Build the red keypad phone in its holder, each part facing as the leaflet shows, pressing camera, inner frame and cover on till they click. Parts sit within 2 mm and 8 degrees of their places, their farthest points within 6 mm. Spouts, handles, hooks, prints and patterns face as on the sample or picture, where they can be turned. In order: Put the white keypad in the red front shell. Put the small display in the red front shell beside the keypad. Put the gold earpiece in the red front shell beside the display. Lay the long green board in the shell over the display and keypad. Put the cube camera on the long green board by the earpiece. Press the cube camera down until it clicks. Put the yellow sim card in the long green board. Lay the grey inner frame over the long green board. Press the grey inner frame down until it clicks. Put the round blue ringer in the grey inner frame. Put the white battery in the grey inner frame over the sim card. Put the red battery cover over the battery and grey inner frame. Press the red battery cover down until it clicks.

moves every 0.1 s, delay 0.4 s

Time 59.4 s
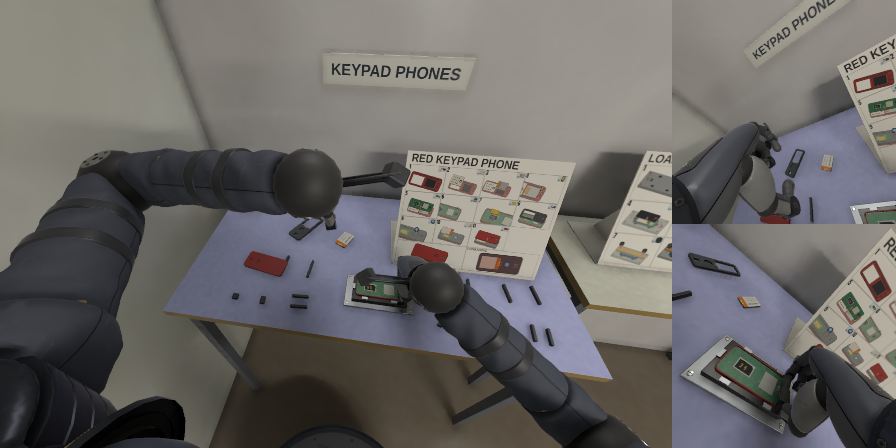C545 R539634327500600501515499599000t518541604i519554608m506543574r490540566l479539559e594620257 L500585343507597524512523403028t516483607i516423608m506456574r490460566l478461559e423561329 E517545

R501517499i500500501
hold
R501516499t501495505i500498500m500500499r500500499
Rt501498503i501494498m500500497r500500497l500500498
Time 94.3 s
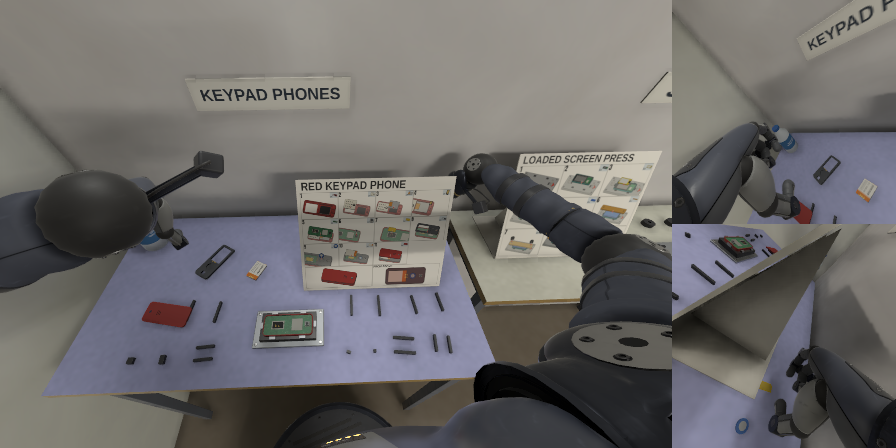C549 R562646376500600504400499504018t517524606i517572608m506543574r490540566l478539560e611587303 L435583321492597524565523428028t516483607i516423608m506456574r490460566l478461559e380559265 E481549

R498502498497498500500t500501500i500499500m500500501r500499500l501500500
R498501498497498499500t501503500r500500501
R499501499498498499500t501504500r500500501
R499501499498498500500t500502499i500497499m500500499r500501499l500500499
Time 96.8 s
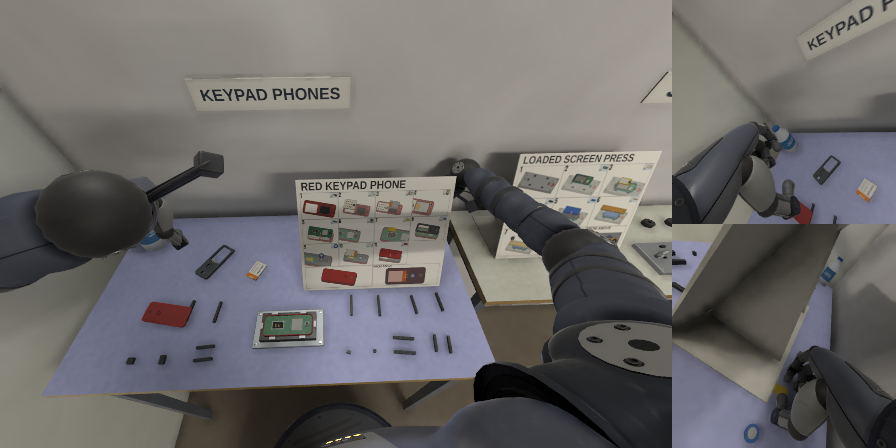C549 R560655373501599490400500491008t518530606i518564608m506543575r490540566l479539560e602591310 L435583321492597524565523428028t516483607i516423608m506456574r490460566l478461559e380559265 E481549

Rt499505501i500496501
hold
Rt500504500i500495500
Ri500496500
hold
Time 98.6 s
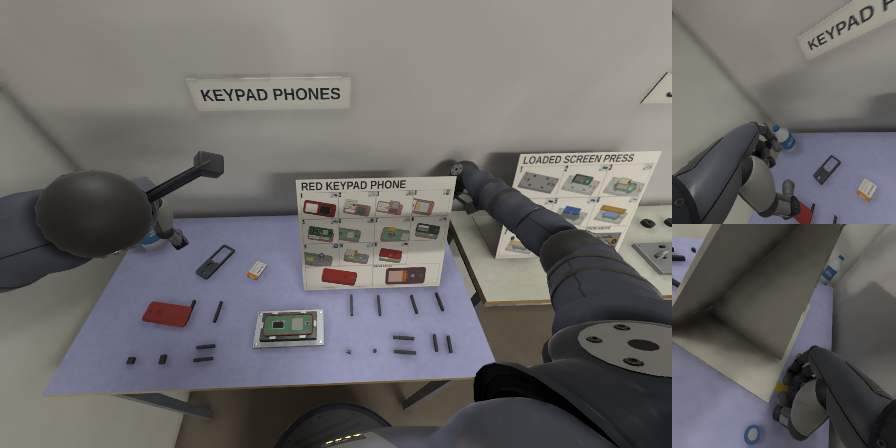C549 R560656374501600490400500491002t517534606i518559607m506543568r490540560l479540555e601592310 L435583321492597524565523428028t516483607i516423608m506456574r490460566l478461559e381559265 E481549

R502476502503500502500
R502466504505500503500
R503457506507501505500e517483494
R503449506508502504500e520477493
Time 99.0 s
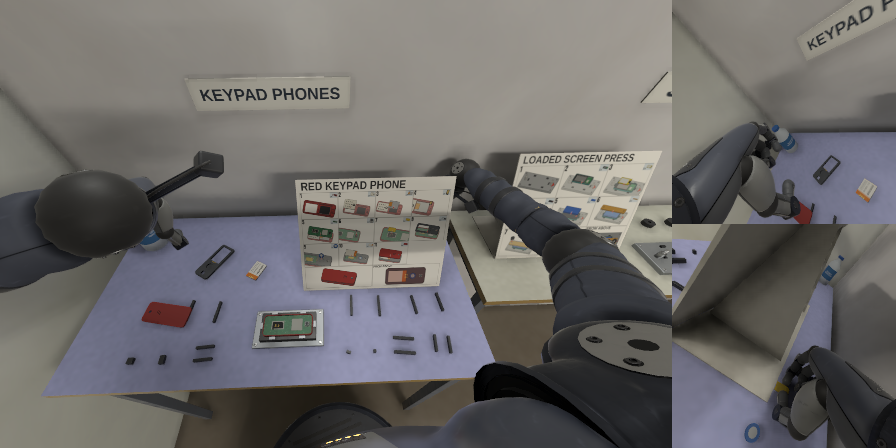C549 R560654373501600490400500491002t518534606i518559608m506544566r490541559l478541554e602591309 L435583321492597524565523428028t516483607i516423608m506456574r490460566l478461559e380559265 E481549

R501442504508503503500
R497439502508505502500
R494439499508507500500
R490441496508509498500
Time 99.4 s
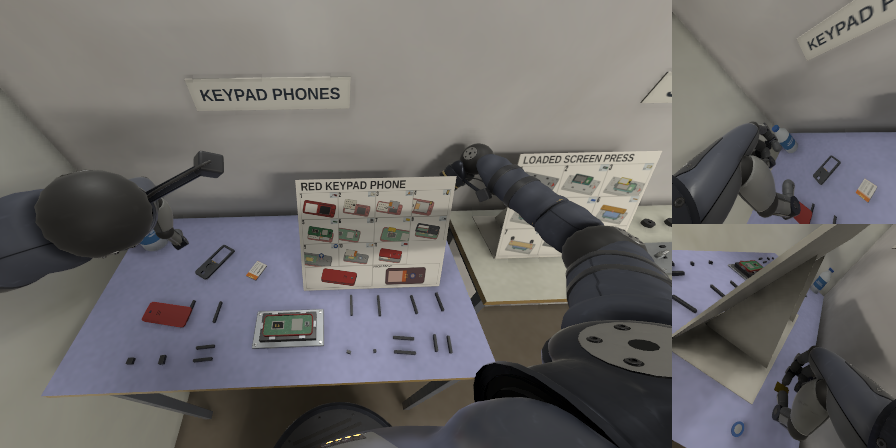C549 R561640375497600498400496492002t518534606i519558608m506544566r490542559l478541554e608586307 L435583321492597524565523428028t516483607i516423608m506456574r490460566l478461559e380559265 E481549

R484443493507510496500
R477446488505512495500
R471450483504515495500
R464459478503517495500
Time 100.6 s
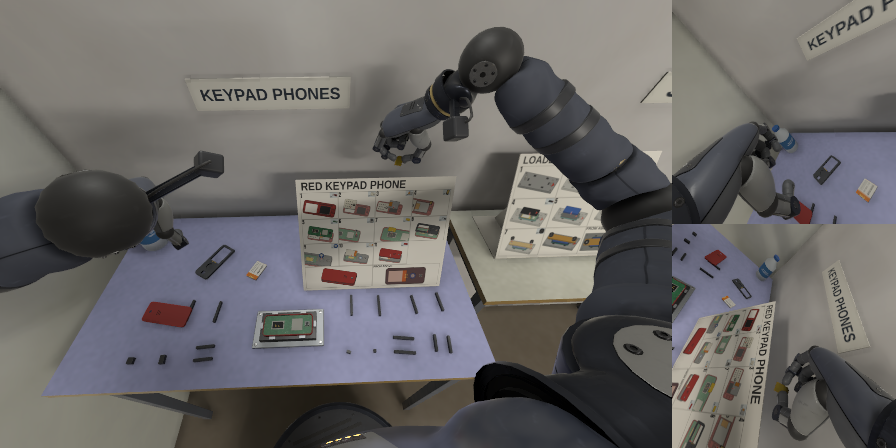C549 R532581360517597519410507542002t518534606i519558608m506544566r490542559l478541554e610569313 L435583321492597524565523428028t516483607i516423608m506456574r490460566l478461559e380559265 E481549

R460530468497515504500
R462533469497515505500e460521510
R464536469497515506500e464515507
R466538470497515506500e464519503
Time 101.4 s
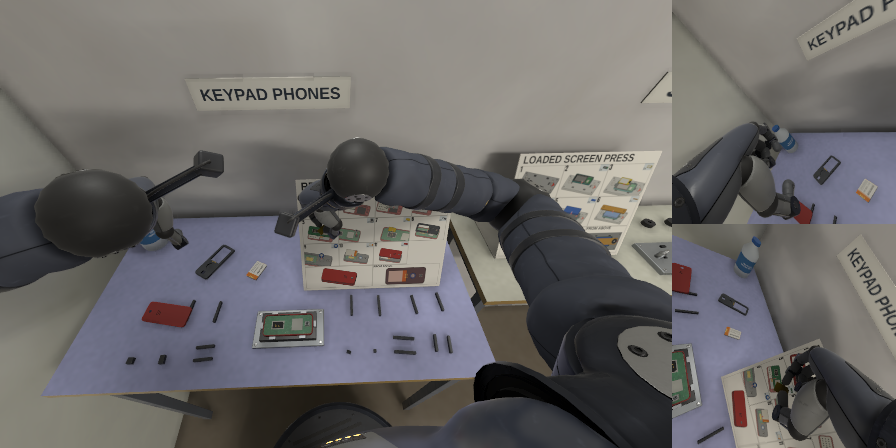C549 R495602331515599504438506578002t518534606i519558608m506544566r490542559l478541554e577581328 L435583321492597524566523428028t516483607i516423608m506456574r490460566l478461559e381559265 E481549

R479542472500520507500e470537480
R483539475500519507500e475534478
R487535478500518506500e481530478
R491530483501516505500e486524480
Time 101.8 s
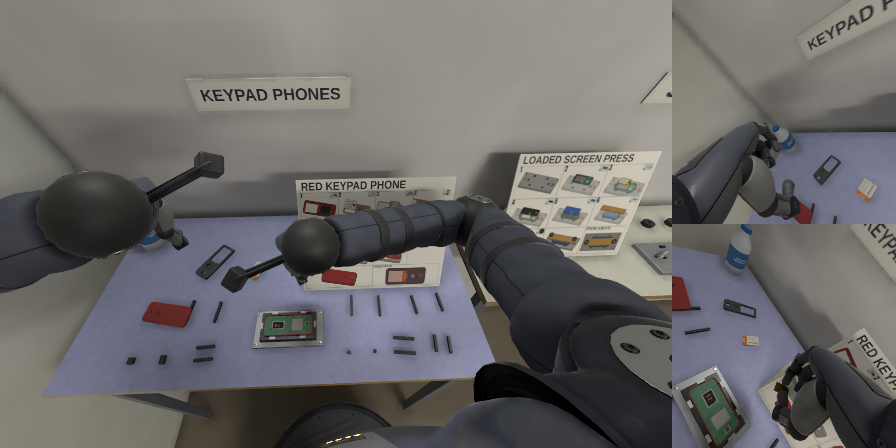C549 R481620318505600498459504591002t518534606i519558608m506544566r490542559l478541554e562591327 L435584321492597524565523428028t516483607i516423608m506456574r490460566l478461559e381559265 E481549

R495525487501512504500e491518484
R497519492500508503500
R499513497
R500507499500501500500
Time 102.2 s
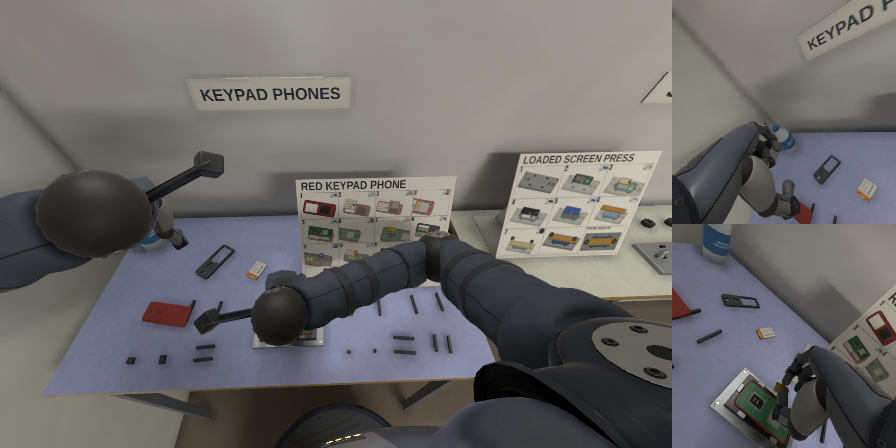C549 R473638307495600498486501599002t518534606i519558608m506544566r490542559l478541554e550606318 L435583321492597524565523428028t516483607i516423608m506456574r490460566l478461559e381559265 E481549

hold
hold
R500500500
hold
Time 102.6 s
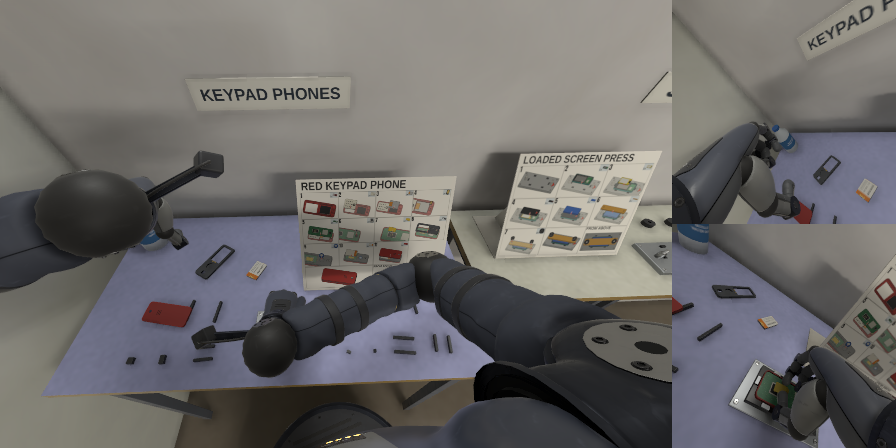C549 R471646303490600500499500600002t518534606i519558608m506544566r490542559l478541554e548612313 L435583321492597524565523428028t516483607i516423608m506456574r490460566l478461559e380559265 E481549

R500501500499499502500
R500503500498499506500
R501503500498499508500
R502502501498499507500
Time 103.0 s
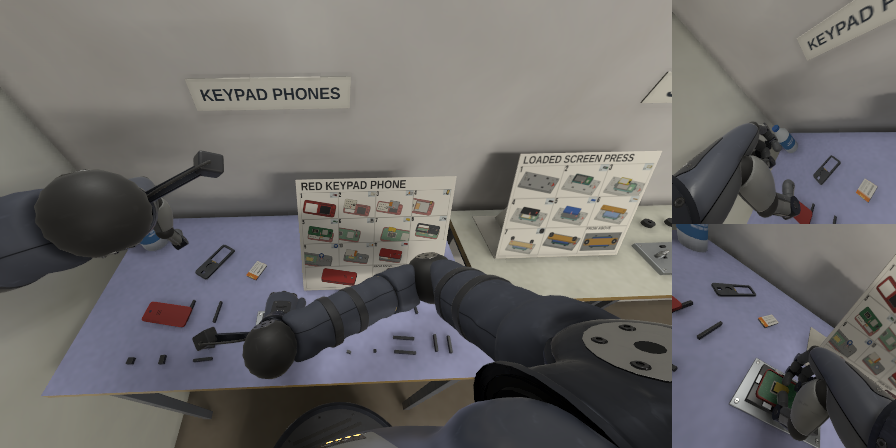C549 R471647303491600500499500600002t518534606i519558608m506544566r490542559l478541554e548612312 L435583321492597524565523428028t516483607i516423608m506456574r490460566l478461559e380559265 E481549

R501501501499499504500
R500501500
hold
Rt499503499
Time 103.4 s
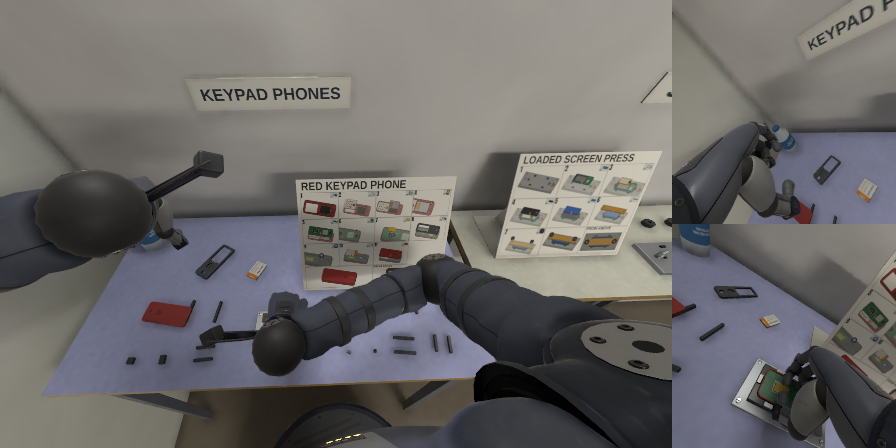C549 R471648303484599497498502600002t518534606i519558608m506544566r490542559l478541554e552613312 L435583321492597524565523428028t516483607i516423608m506456574r490460566l478461559e381559265 E481549

hold
hold
Rt501502499
R500500500500500501500t500501501i499502502m500499508r500498508l501498506
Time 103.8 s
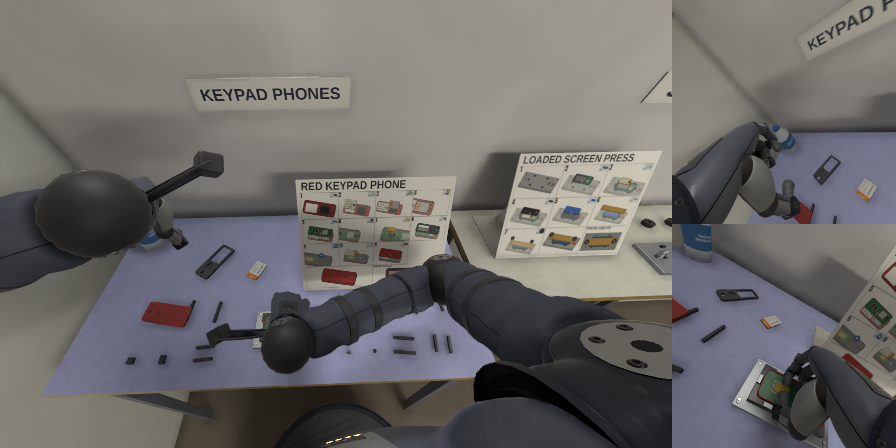C549 R471648303480598496497503600002t518534606i519558608m506544566r490542559l478541554e555613312 L435583321492597524566523428028t516483607i516423608m506456574r490460566l478461559e381559265 E481549

R500502500t501500500i500500501r500498507
R501502501499501502500t500499501i500501501
R501501501t500500501
R500500500
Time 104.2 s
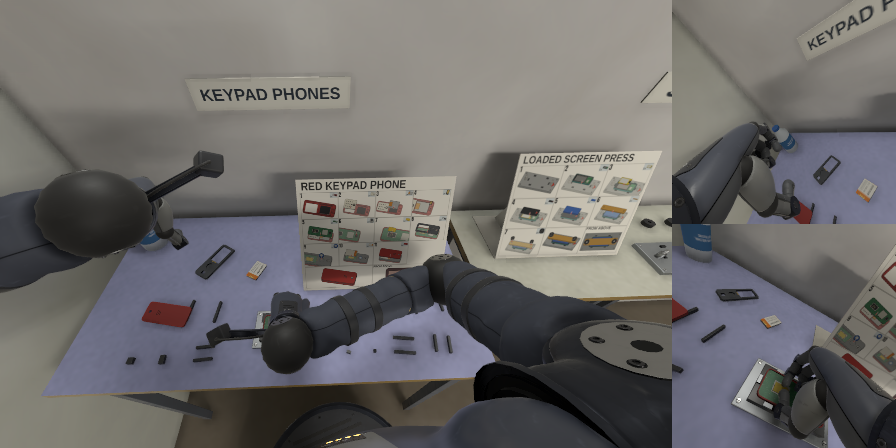C549 R471648303480598496497503600000t517537605i519555606m506544566r490542559l478541554e554613312 L435583321492597524565523428028t516483607i516423608m506456574r490460566l478461559e380559265 E481549

R500500500t500501500r500500501
hold
hold
hold
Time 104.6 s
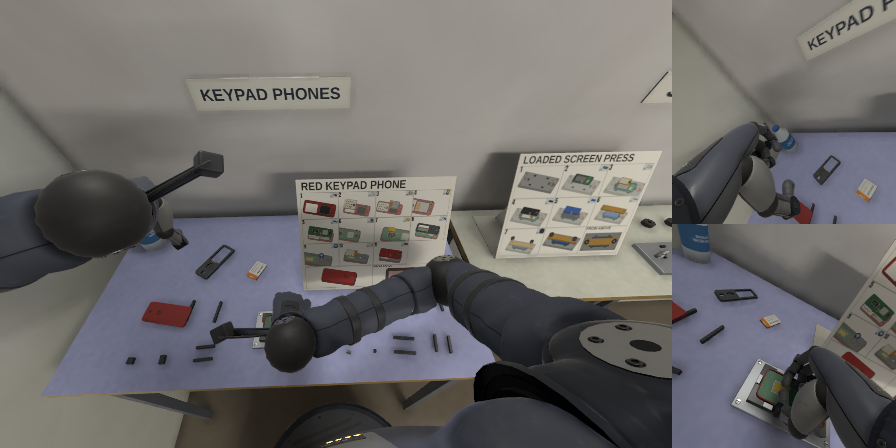C549 R471649303478597496498504600000t518536606i519556608m506543574r490540565l479539559e556613311 L435583321492597524565523428028t516483607i516423608m506456574r490460566l478461559e380559265 E481549

Rt500497500i499504500
Rt500494501i499507500
R499500500t500494500
Rt500496501
R500500500t500498500i499502500
R500496500
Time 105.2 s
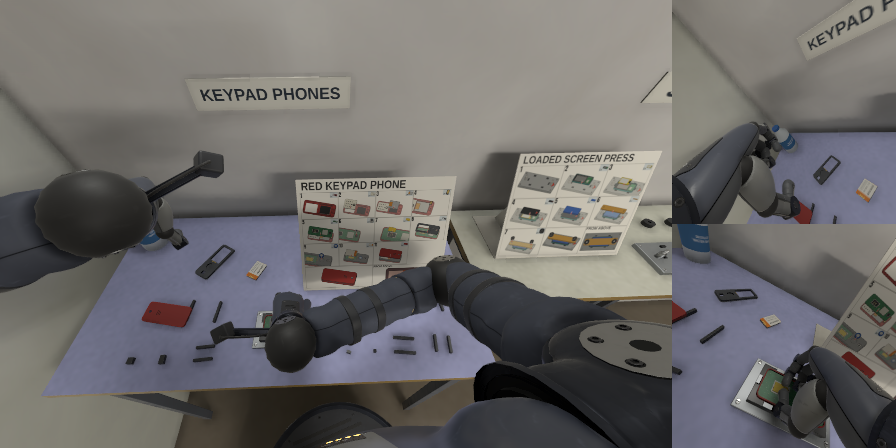C549 R471649303478597496498504600000t518537606i519557608m506543574r490540566l479539560e556613311 L435583321492597524565523428028t516483607i516423608m506456574r490460566l478461559e380559265 E481549

R500491500
R500487500
R500485499
R500490499i500499500
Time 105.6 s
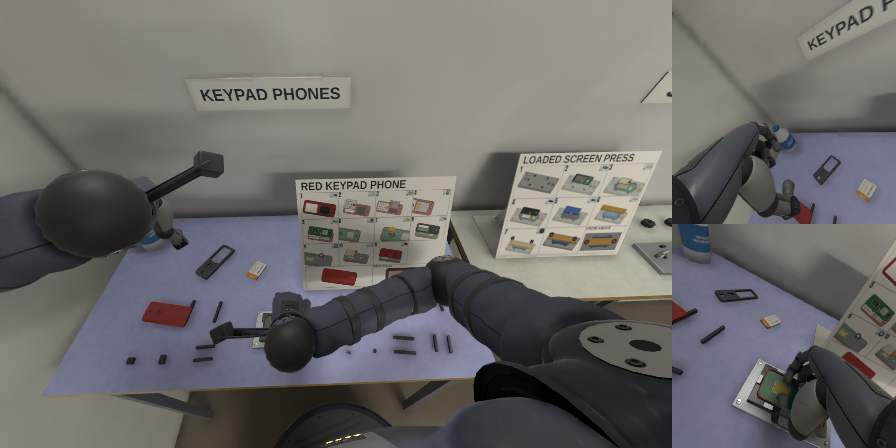C549 R471649303478597496498504600007t518531607i518563607m506543574r490540566l479539560e556613311 L435583321492597524565523428028t516483607i516423608m506456574r490460566l478461559e380559265 E481549

hold
hold
hold
hold
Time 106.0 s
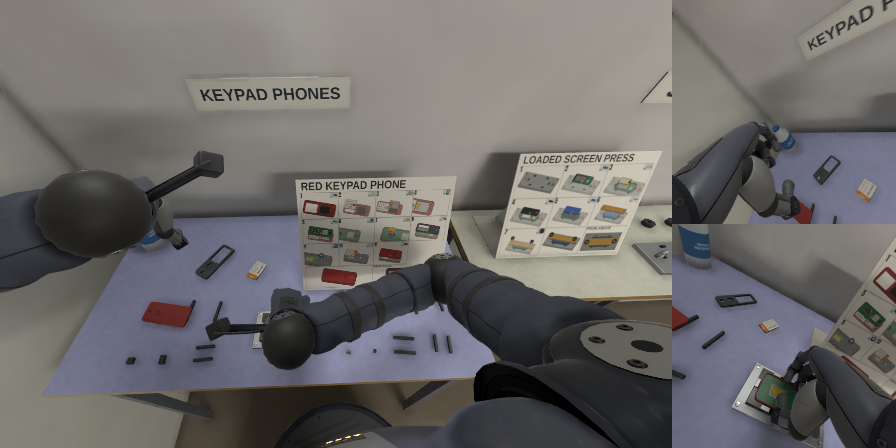C549 R471644303478597496498504600008t518531607i518564608m506543574r490540566l479539560e555613312 L435583321492597524565523428028t516483607i516423608m506456574r490460566l478461559e380559265 E481549

hold
R501501500
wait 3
R501493502501498499500t500499500i500502500 L498507503t500502501i500498501e498496497
R502485506501496498500 L496517508499500499500e497493495
R504476517502490496500i500501500 L492531516497499497500e495496493
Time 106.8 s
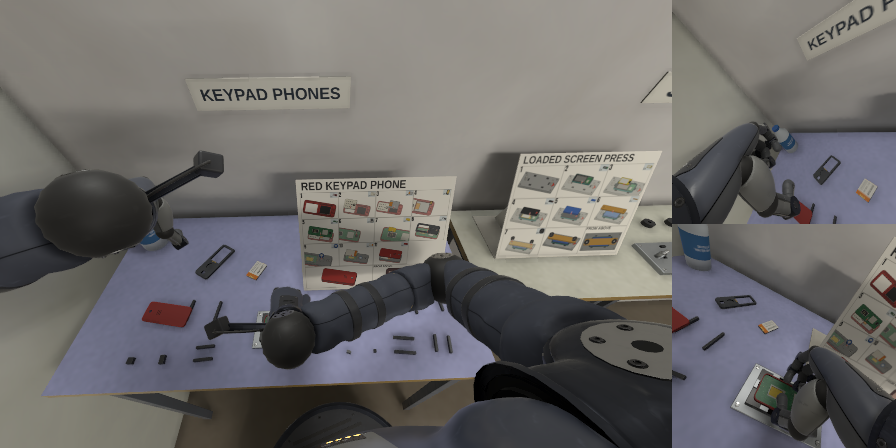C549 R471643303478597496498504600008t518530607i518563608m506543574r490540566l479539560e555612312 L435583321492597524565523428028t516483607i516423608m506456574r490460566l478461559e380559265 E481549

R508470526504483493500 L488544523496498496500e496507494
R514463532506480491500 L485553528496497496500e500520497
R519460534507480491500 L485558529496495496500e503526501
R523457534508482491500 L485559530496491495500e508527506
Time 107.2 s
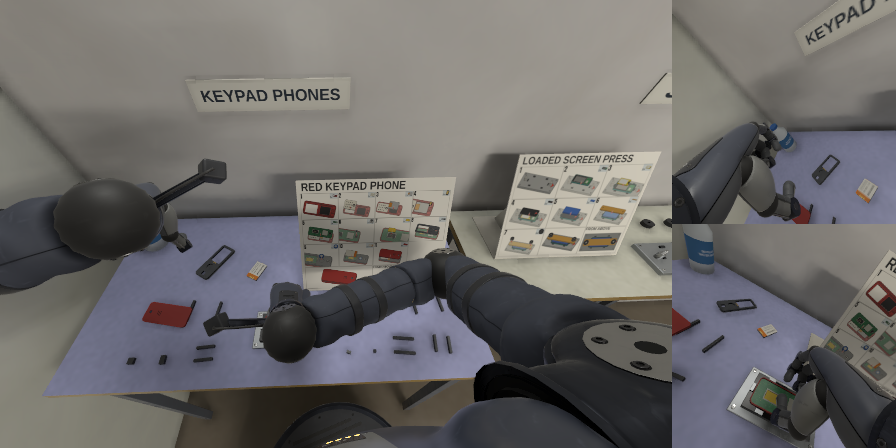C549 R472639305480598496493503600009t518530607i518565608m506543574r490540566l479539560e555611314 L433589323493597522566521428030t516484608i516422609m506456574r490460566l478461559e380558264 E481549

R526456532509484491500 L485559529496488494500e513532509
R529456531509485492500 L486558528496486495500
R532457531510487492500 L487557526496485495500
R534458530510488492500 L490550520498488496500
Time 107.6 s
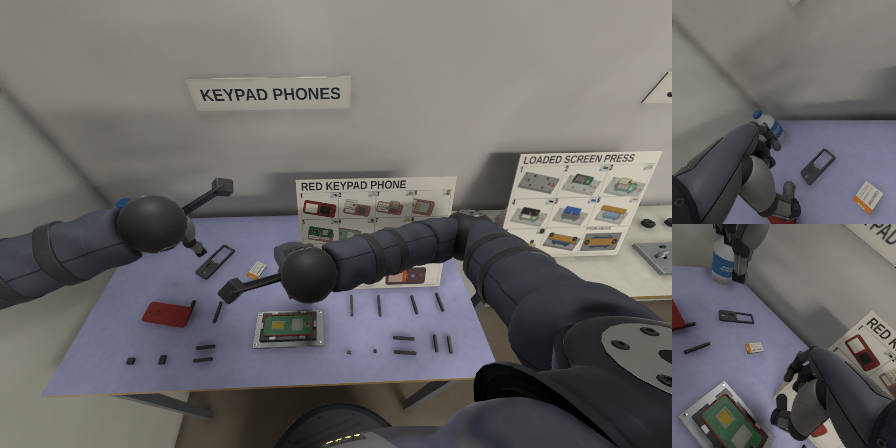C549 R479623319494600501465496593009t518530607i518565608m506543574r490540566l479539560e563595324 L427612335498599515572512431031t516485608i516421609m506456574r490460566l478461559e380564263 E481549

R536460529510489493500e544465492 L494541512499492498500
R539462529511490493500 L497528505
R542464529511492493500 L499517501500499500500e504504502
R544467530510493494500 L500508500e502501501
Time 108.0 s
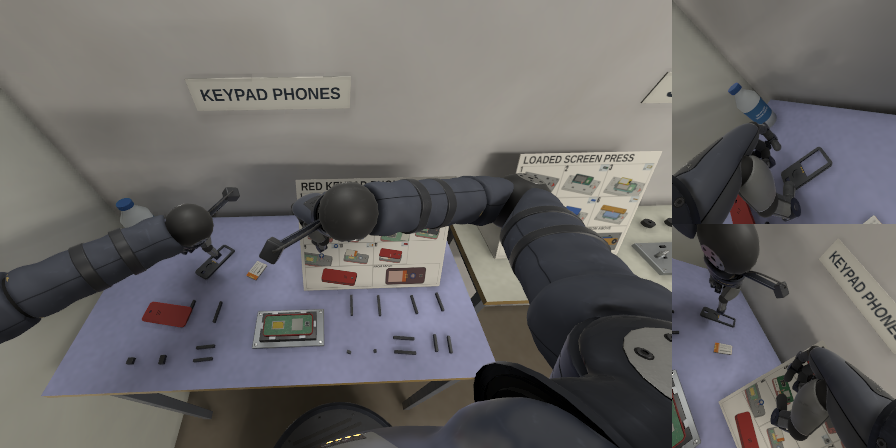C549 R493604334504599516445489583009t518530607i518565608m506543574r490540566l479539560e578579329 L421637346504600509585501447031t516485608i516421609m506456574r490460566l478461559e387577268 E481549

R546470531510493495500
R549474531510494496500
R551479530510495496500
R554486530508496497500
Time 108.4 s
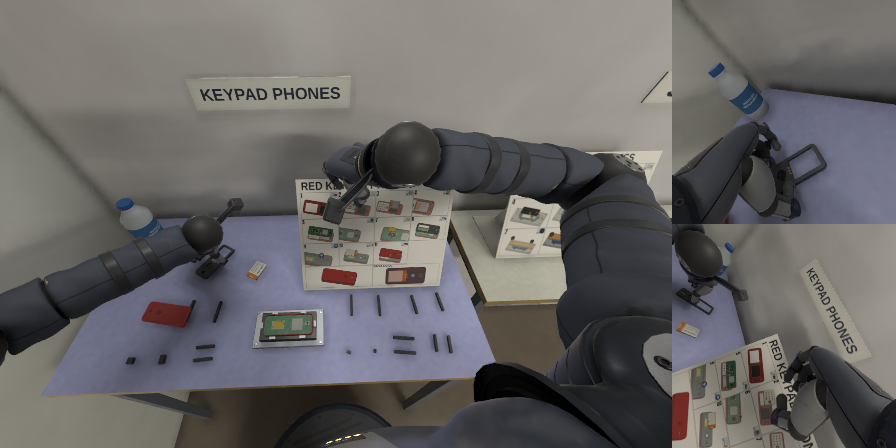C549 R510587347511594532432483572009t518530607i518565608m506543574r490540566l479539560e598565323 L420648348504600508587500451031t516485608i516421609m506456574r490460566l478461559e391583270 E481549

R555493530507496498500
R556502530505497500500
R556512528
R553524524499499503500
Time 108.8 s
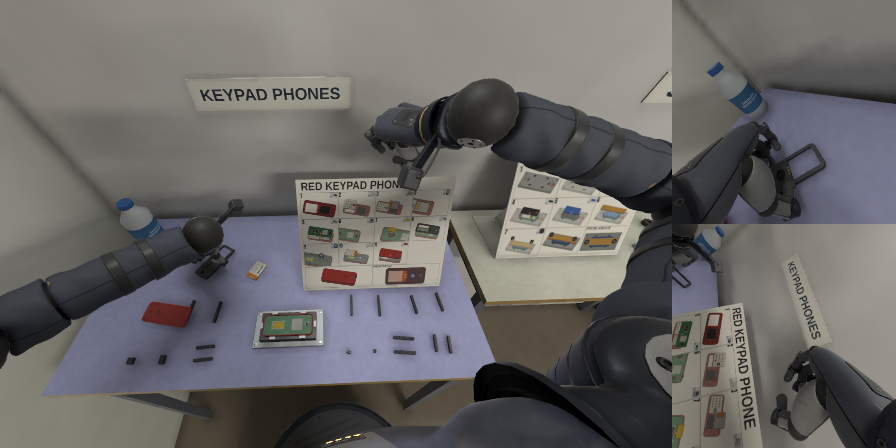C549 R532576361513587547425478563009t518530607i518565608m506543574r490540566l479539560e617559306 L420648348504600508587500451031t516485608i516421609m506456574r490460566l478461559e391584270 E481549

R548535521496500504500
R542545516493501505500
R534552510490501505500
R525556504487501505500
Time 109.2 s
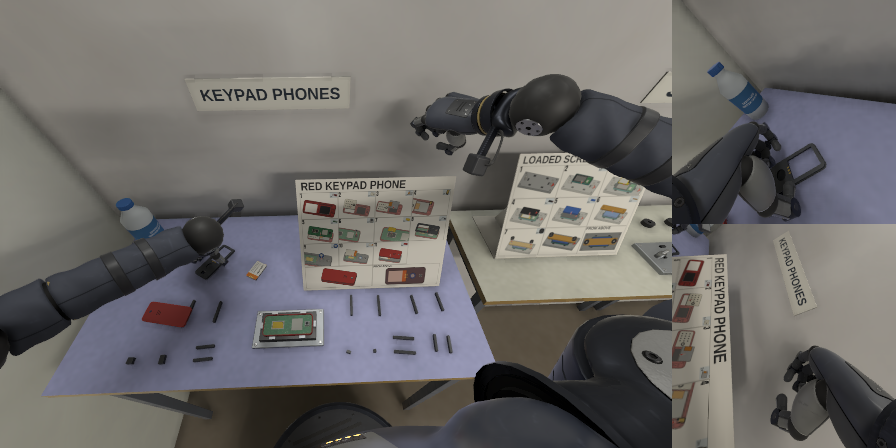C549 R556579374512585551423475559009t518530607i518565608m506543574r490540566l479539560e630554287 L420648349504600508587500451031t516485608i516421609m506456574r490460566l478461559e391584270 E481549

R518559500485500505500
R511560496483500505500 L500500500
R506558493483501505500
R502553491484501504500
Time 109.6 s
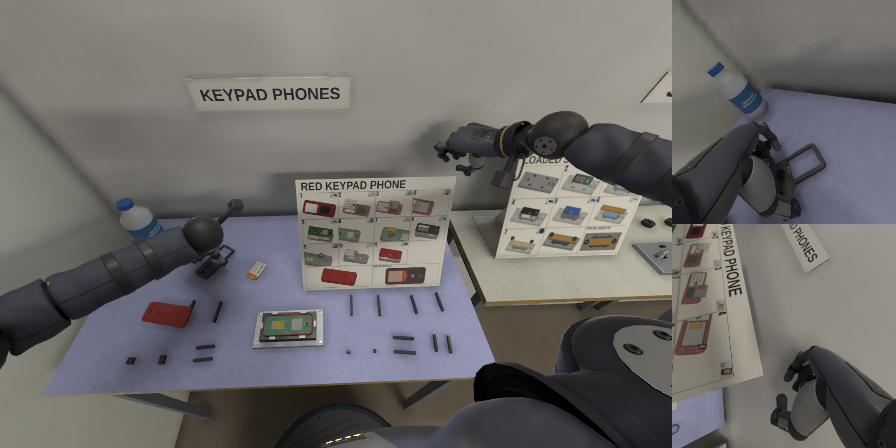C549 R573600379505592540426477563009t518530607i518565608m506543574r490540566l479539560e632552280 L420648348504600508587500451031t516485608i516421609m506456574r490460566l478461559e391584270 E481549

R499548490485500503500 L500500500
R496540490487500503500
R496533490489500502500
R497527492492500501500e494507511
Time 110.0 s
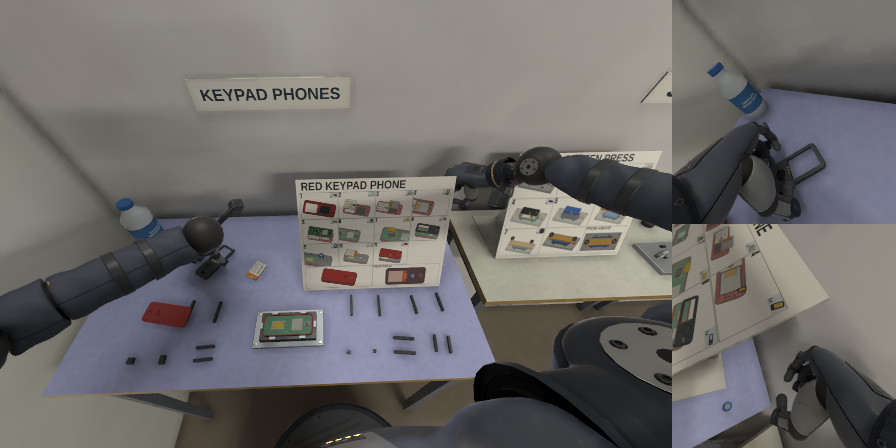C549 R578626376498599516428487568009t518530607i518565608m506543574r490540566l479539560e630556285 L420648348504600508587500451031t516485608i516421609m506456574r490460566l478461559e391584269 E481549

R497521494495500501500
R498513498497500501500
R500509498
R500504500
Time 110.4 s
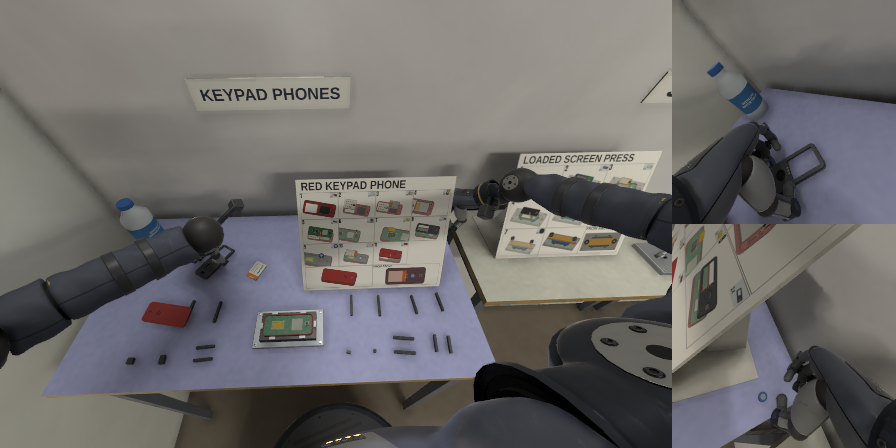C549 R576643371494600497428498569009t518530607i518565608m506543574r490540566l479539560e627563291 L420648349504600508587500451031t516485608i516421609m506456574r490460566l478461559e391584269 E481549

hold
hold
hold
hold
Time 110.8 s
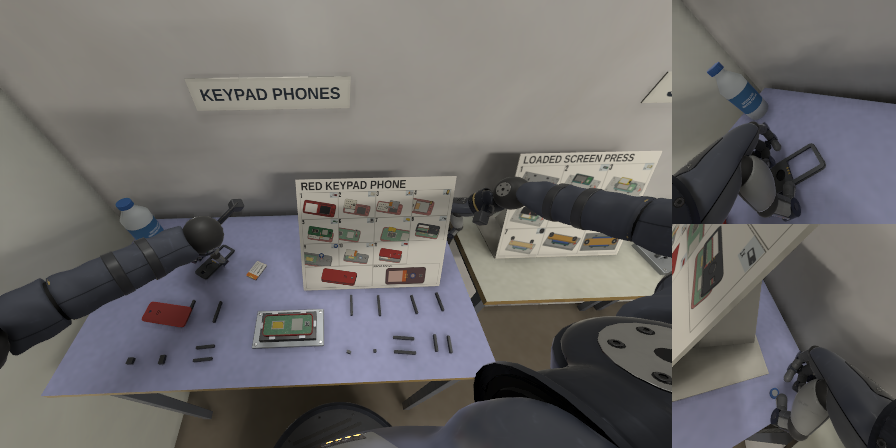C549 R576648370493600493428500569009t518530607i518565608m506543574r490540566l479539560e626564294 L420648349504600508587500451031t516485608i516421609m506456574r490460566l478461559e391584270 E481549

L500505500
L500511500
L500516500
L500516501
L500512500
L501507500
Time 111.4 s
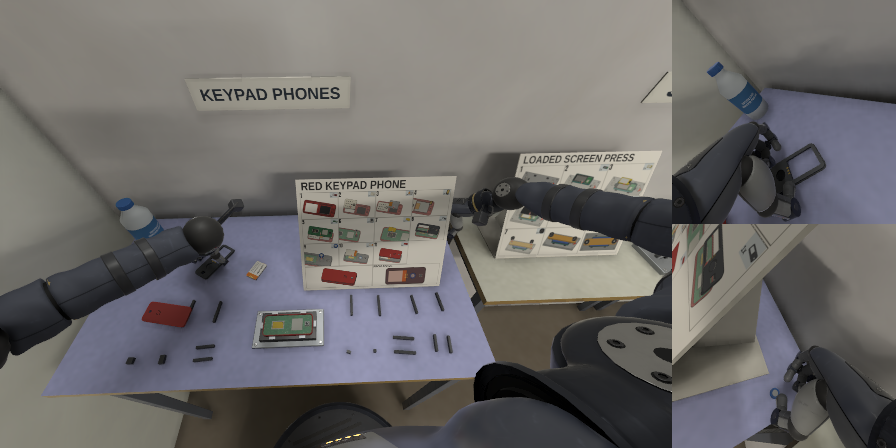C549 R576648370493600493428500569009t518530607i518565608m506543574r490540566l479539560e625565294 L420649349504600508587500451031t516485608i516421609m506456574r490460566l478461559e391584270 E481549

L500504500
Li499500500
Lt500501501
Lt501496499i501505499
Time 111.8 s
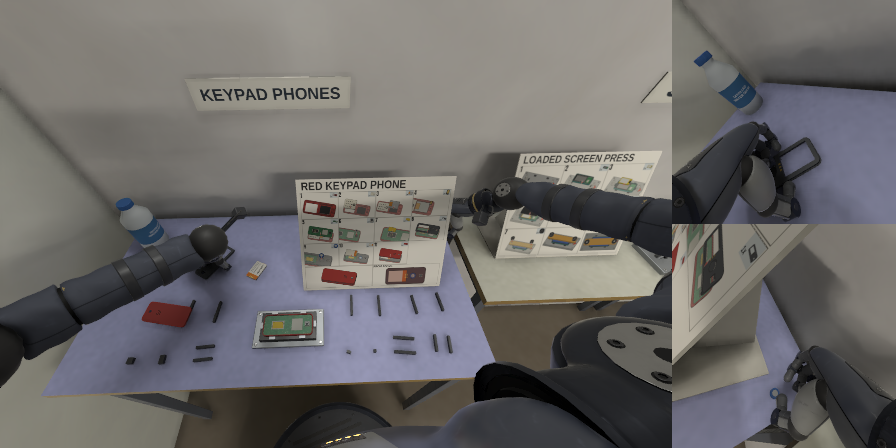C549 R576648370493600493428500569009t518530607i518565608m506543574r490540566l479539560e625565294 L420655349504600508587500451031t516484607i516421609m506456574r490460566l478461559e393587269 E481549

Li501505499
Lt501496499
Lt500499500i500501500
Lt500497500i500503500m500500499r500500499l501500499
Lt500496499i500503499m500500497r500500497l501500497
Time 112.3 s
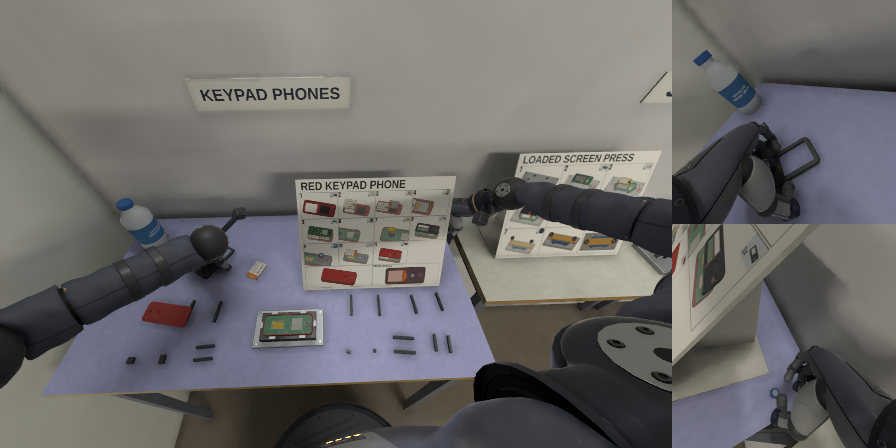C549 R576648370493600494428500569009t518530607i518565608m506543574r490540566l479539560e625565294 L420655349505600508587500451029t515484607i516422608m506456574r490460566l478461559e393587270 E481549

Li500504499
Lm500500497r500500497
Lt500497500m500500497r500499498l500500498
Lm500500497r500499498
hold
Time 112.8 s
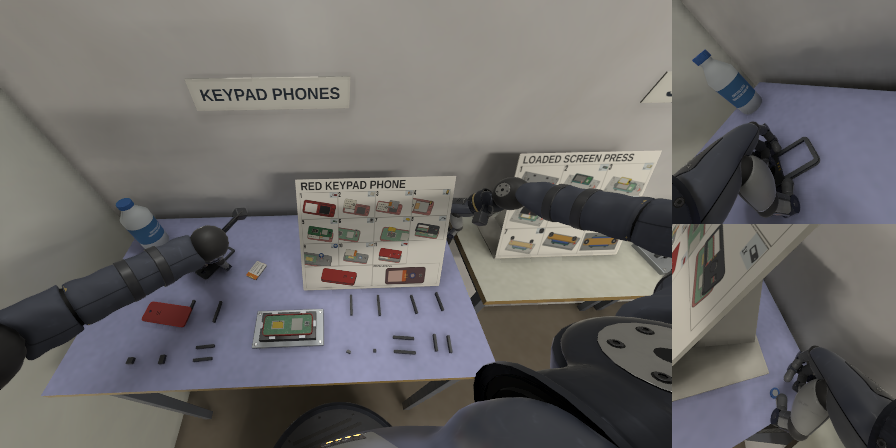C549 R576648370493600493428500569009t518530607i518565608m506543574r490540566l479539560e625565294 L420655349505600508587500451025t516481606i516425607m506456572r490460564l479461558e393587270 E481549

L499501499
L499499499
L499493499
L499486500m500500499r500499499l500499499
L501476498501503500500e492487499
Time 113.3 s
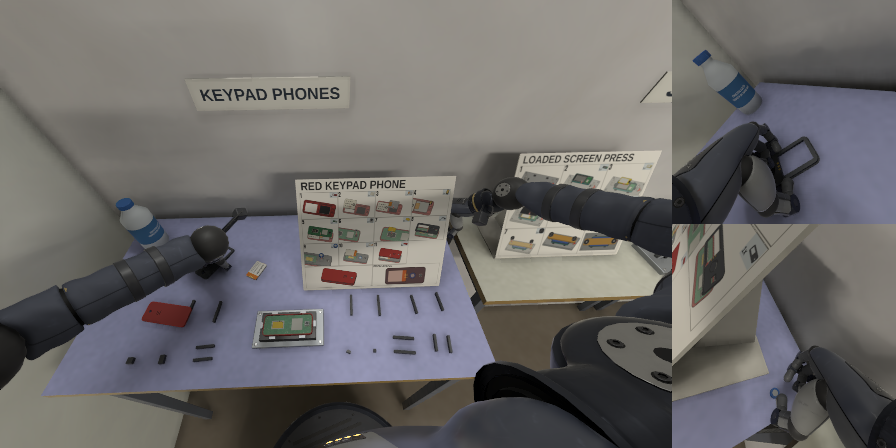C549 R576648370493600493428500569009t518530607i518565608m506543574r490540566l479539560e625565294 L420655349504600509587500451025t516480606i516426607m506456568r490459561l479460555e393587270 E481549

L504464494502510502500e484479494
L505463488502518504500
L507472483503525505500
L508480481504529505500
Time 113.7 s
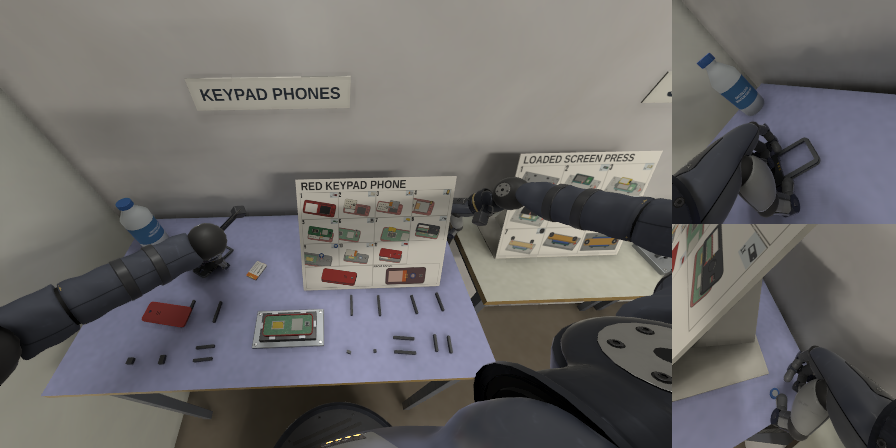C549 R576648370493600493428500569009t518530607i518565608m506543574r490540566l479539560e626565294 L420652349504600508587500451024t516481607i516426607m506456568r490459560l478460555e392586269 E481549

L509484481504530506500
L509487481503529507500e481485475
L509487482503529507500e483483476
L509487482502530507500
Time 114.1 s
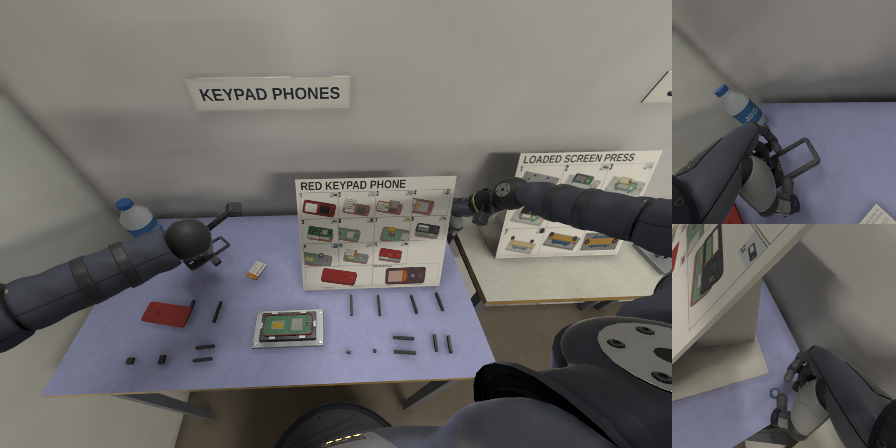C549 R576648370493600493428500569009t518530607i518565608m506543574r490540566l479539560e625565294 L422638344502599511572507431024t516481607i516426607m506456567r490458560l478460554e384578264 E481549

L509487481502530507500
L508487481502529508500
L508487481502529509500
L509487481501529509500e491480481
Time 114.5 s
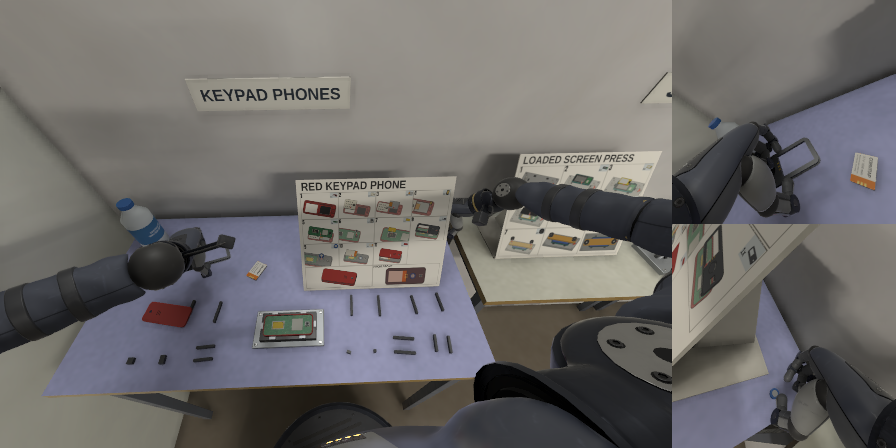C549 R576649370493600493428500569009t518530607i518565608m506543574r490540566l479539560e625565294 L426632336498599517534517407024t516481607i516426607m506456567r490458560l478460554e375572253 E481549

L509487481501529509500e493479483
L509487481501529509500e494479484
L508487481500529510500e495476488
Re500502500 L508487482500529511500e498474493
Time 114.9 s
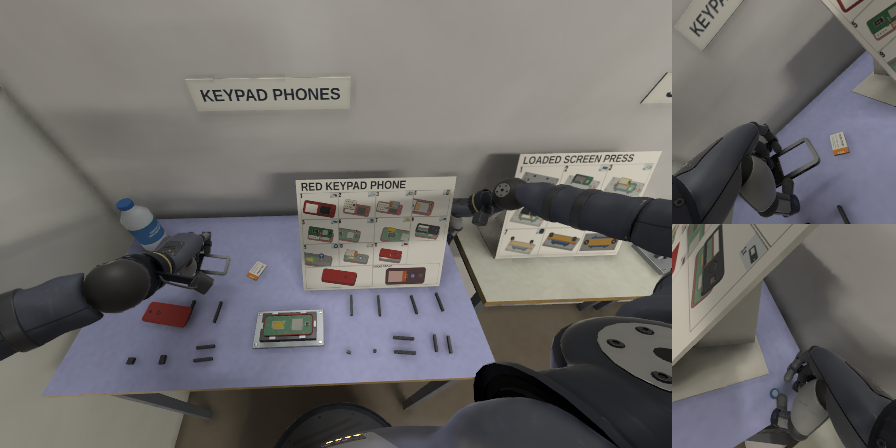C549 R576649370493600493428500569009t518530607i518565608m506543574r490540566l479539560e625565294 L430626328493597522488521403024t516481607i516426607m506456567r490458560l478460554e370566242 E481549

L510488483499529511500
L511492485498529510500
L513497487496529510500
L514501490495529510500
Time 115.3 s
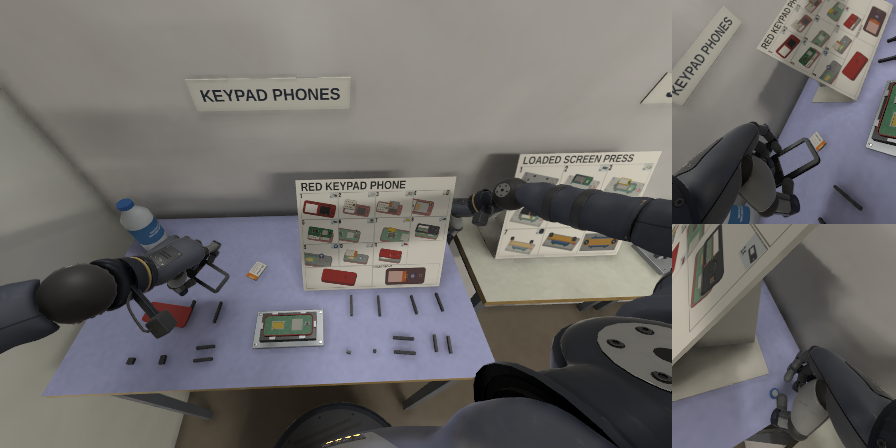C549 R576649370493600493428500569009t518530607i518565608m506543574r490540566l479539560e625565294 L433621320490596527445517418024t516481607i516426607m506456567r490458560l478460554e367556236 E481549

L516506492493529509500
L519509494492529508500
L520511495491529507500
L520512495491529506500
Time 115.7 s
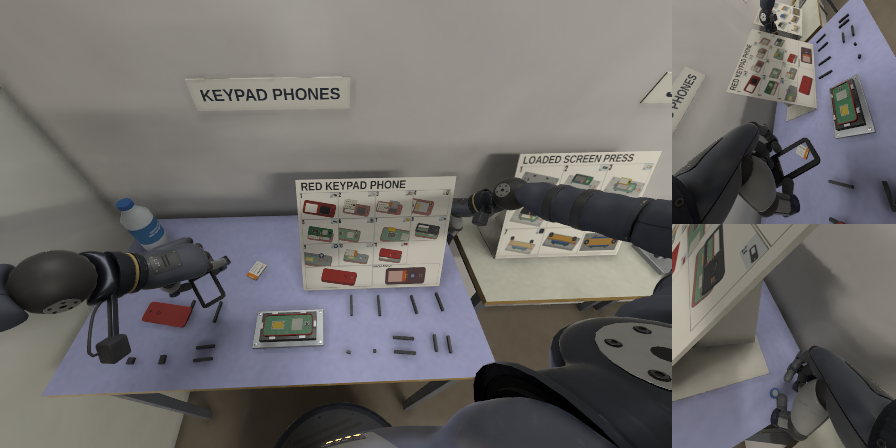C549 R576649370493600493428500569009t518530607i518565608m506543574r490540566l479539560e625565294 L438617313487595529414504449024t516481607i516426607m506456567r490458560l478460554e368545237 E481549

L520513495491529506500
L520513496492529505500
L519512496492530505500e523509536
L519512496492530504500e528508537
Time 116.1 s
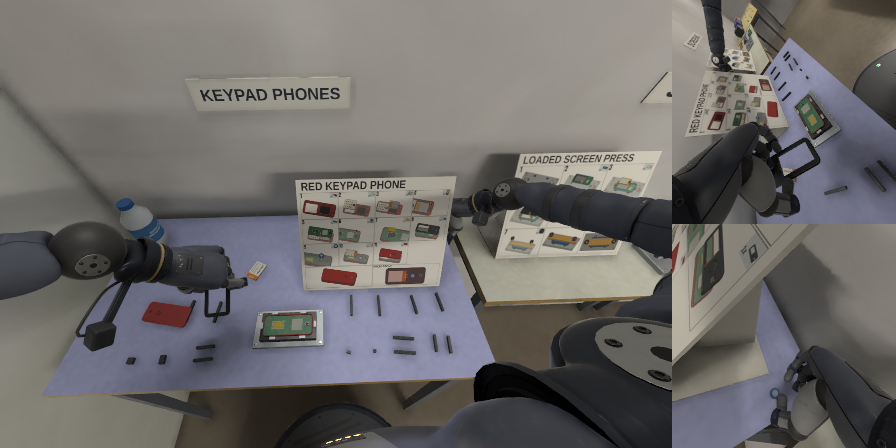C549 R576649370493600493428500569009t518530607i518565608m506543574r490540566l479539560e625565294 L446621310487596524401489490024t516481607i516426607m506456567r490458560l478460554e373540251 E481549

L520512496492529504500
L520512496492529504500
L519512496492529503500
L519513496492529502500e536514530
